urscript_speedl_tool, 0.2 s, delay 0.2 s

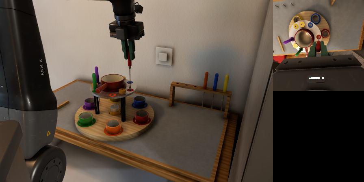R -27 216 768, 8 99 15, 89 0 -45, 13. Base. Camera 511, 0 42 91, 100 1 0

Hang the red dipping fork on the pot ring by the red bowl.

speedl(in_tool([-0.013, -0.003, 0.062, 0.00, 0.00, 0.00]), a=5)
rq_move(236)
set_base([0.000, 0.000, 0.00])
